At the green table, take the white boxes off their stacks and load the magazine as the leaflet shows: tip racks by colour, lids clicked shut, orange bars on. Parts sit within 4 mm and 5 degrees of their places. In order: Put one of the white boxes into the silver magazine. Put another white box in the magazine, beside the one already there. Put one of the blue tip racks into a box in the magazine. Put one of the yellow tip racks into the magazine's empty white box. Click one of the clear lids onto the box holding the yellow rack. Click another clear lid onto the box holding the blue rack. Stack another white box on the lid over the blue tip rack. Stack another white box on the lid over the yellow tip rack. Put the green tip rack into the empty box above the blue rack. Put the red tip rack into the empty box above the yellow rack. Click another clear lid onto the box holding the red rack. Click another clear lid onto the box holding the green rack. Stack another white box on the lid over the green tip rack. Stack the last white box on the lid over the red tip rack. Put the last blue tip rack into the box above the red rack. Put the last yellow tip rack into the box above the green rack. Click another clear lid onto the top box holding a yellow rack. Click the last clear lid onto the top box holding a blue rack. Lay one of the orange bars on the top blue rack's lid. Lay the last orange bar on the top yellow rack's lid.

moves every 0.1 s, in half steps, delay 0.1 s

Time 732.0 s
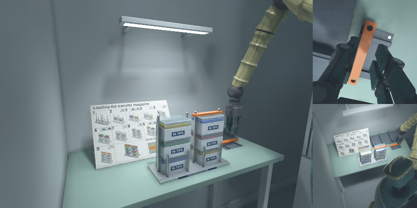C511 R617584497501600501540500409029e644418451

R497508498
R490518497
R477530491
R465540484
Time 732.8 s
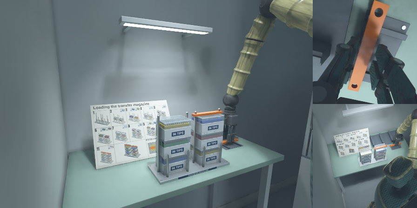C511 R610597494501600500540500409029e633427457

R500510500
hold
hold
R501498498500500500483
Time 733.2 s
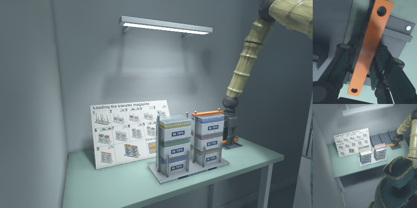C511 R610599494501600500540500409029e633429458

hold
hold
hold
hold
hold
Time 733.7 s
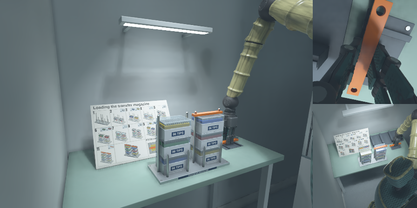C511 R610599494501600500540500409021e633429458

R499488497
R499472497
R498448499
R498426499
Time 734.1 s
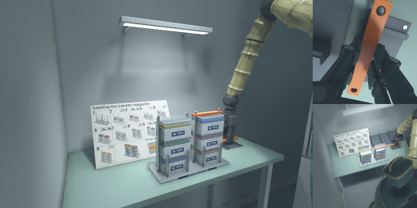C511 R610593494501600500540500409021e635424455

R498408496
R496398495
R486394489
R478398482
